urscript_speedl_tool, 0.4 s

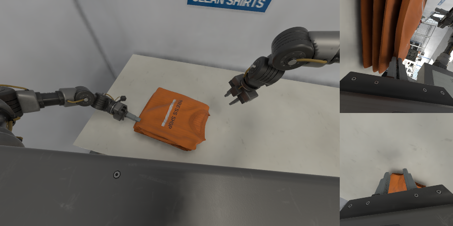R 293 470 352, -8 98 19, 37 21 -90, 36. L -166 560 282, 88 31 -34, 29 -95 -11, 3. Base. Head 5 60. Camera 642, 0 87 50, 100 0 0

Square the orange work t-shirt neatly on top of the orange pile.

speedl(in_tool([0.000, 0.000, 0.000, 0.00, 0.00, 0.00]), a=5) # right
rq_move(171) # right
speedl(in_tool([0.000, -0.002, -0.012, 0.00, 0.00, 0.00]), a=5) # left
rq_move(241) # left
set_base([0.000, 0.000, 0.000])
set_head([0.00, 0.00])
